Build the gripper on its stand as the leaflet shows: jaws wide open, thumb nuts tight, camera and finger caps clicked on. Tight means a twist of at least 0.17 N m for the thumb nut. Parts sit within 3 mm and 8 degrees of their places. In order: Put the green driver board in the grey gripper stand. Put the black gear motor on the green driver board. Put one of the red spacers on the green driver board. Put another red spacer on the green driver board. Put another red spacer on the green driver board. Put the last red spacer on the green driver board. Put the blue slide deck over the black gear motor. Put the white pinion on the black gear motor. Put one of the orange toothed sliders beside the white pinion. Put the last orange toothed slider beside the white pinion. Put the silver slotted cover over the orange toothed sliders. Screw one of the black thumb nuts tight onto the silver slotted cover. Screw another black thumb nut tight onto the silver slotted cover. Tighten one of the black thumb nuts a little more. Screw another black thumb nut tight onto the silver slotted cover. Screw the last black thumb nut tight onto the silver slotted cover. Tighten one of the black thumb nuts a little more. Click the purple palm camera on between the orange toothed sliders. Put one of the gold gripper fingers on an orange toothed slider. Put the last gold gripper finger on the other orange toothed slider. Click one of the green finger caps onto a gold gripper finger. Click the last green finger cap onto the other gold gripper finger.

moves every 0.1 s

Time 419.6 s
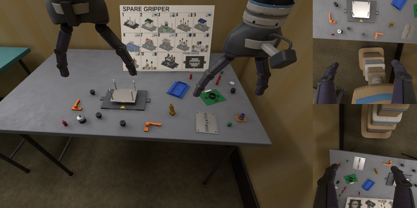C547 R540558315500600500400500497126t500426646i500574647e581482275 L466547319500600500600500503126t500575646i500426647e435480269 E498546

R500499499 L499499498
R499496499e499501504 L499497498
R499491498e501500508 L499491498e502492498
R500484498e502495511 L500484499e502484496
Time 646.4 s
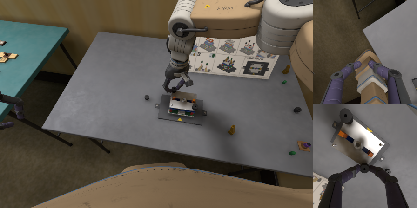C561 R517629342500600500404500471015t500483646i500515646e556537312 L392602294500600500563500578016t500517646i500484646e362517254 E495560

R500499498500561500500
R500500498500562500500e497504498
R500500498500562501500e497499500
R500499498500561501500e498499500
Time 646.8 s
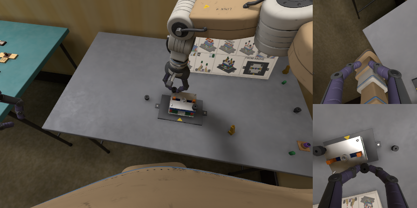C561 R517629342501600500416501555015t500483646i500515646e555537311 L392602294500600500563500578016t500517646i500484646e362517254 E495560

R500499498500561500500e497501498
R499500498500563500500t500513495i500481492e495503499
R499499498500562500500t500505499i500493498
R499499498500557501500t500499500i500501500
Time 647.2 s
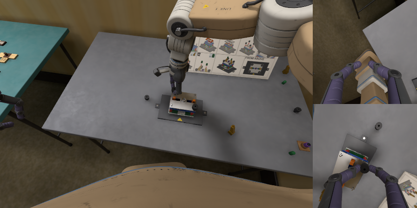C560 R517629342501600500489501599016t500483646i500515647e555538311 L392602294500600500563500578016t500517646i500484646e362517254 E495560

R499500498500537501500t500497500i500503500
R500500498500511500500t500495500i500504500
R501499498501478500500
R502498498501453500500t500499500
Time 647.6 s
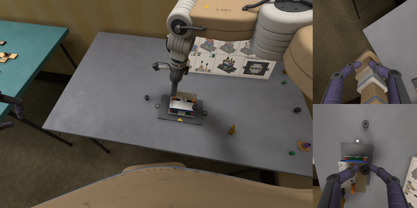C561 R516629342500600500508500600025t500478646i500520647e556540311 L392602294500600500563500578016t500517646i500484646e363517254 E495560

R502499498500442500500i500502500e496488499
R501499499500440500500
R501498499500439500500
R502498499500438500500t500499500
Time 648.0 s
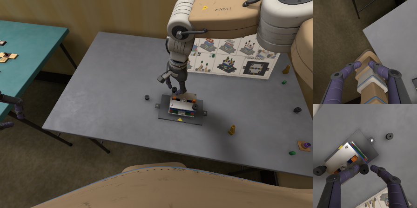C561 R516629341501600500430500572027t500478646i500521647e555535311 L392602294500600500563500578016t500517646i500484646e363517254 E495560

R502498499500438500500e494487498
R501499498499439500500
R501499498499439500500
R501499499500439500500e497500499
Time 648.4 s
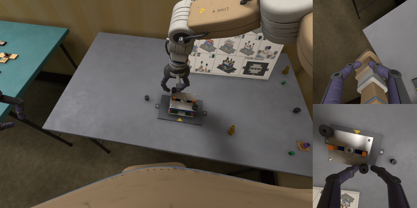C561 R517630341501600500400501491028t500477646i500521647e553530311 L392603294500600499563500578016t500517646i500484646e363517254 E495560

R502498499500439500500
R502499499500438500500e500503501
R501498499500439501500e500502500
R501499498500438500500e500505501
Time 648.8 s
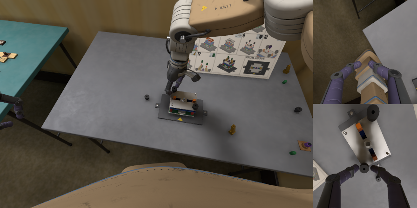C561 R517628341500600500443500418028t500477646i500521647e554529311 L392602294500600500563500578016t500517646i500484646e363517254 E495560

R501498499500438500500
R501500498500438500500e497501500
R501498499500439500500e498501501
R502499499500440500500e498503500
